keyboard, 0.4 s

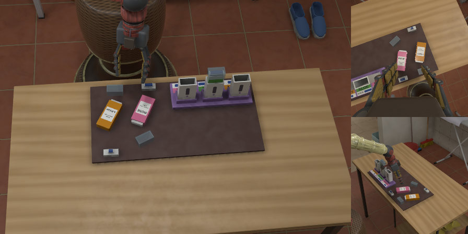R -89 1439 1007, -5 96 -29, -98 1 20, 73. Camera 2442, 3 86 51, 100 -4 0

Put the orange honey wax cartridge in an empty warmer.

> a45 f46 s7 i3 e6 l1
